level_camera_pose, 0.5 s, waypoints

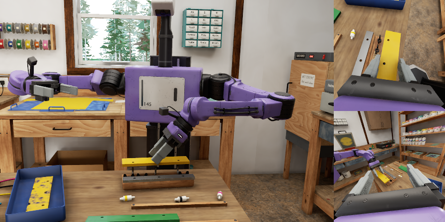R -341 140 974, 88 7 -47, -47 -5 -88, 94. L -31 342 934, -65 75 -12, -18 0 98, 51. Camera 413, 0 20 98, 100 -2 0
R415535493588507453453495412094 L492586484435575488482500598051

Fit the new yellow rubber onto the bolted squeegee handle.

R415535494 L492587484435575488483501599040
